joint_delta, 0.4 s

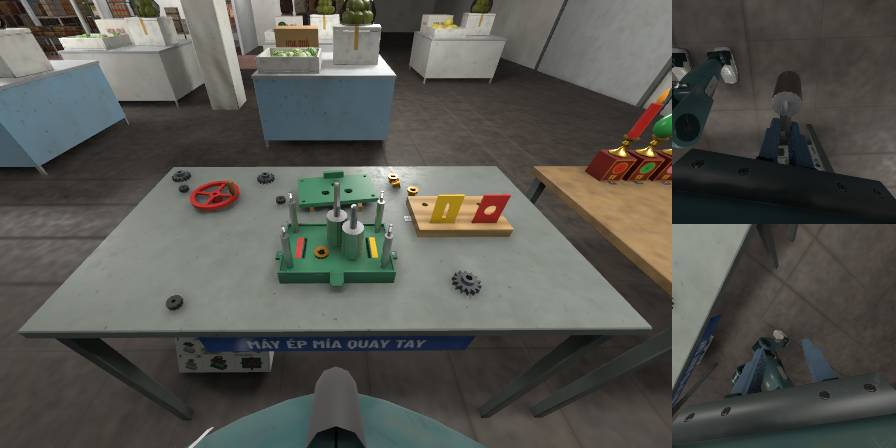R joints 87 122 -80 136 -83 95 -125, 197 -445 977, -1 0 -100, -65 -76 0, 50. L joints 27 81 -115 103 7 -21 73, 76 442 588, -1 0 -100, 25 97 0, 13. Torso joints 372. Base. Head 0 41. Camera 114 1 1308, 75 0 -66, 0 -100 0

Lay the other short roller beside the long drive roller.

R500501499499500499498500 L656624550643860391152488 B500500500 E501500
